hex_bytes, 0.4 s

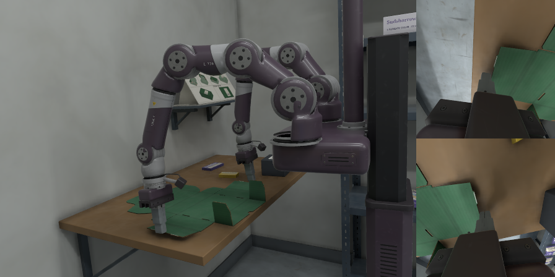R 151 401 1375, 13 99 -2, 57 -6 82, 0. L -169 401 923, 4 99 -11, 57 7 82, 0. Base. Camera 433, -1 16 99, 100 8 0

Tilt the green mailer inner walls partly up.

80977E7DA8627F87EAF257FD8857D67818027FCFEE800800800
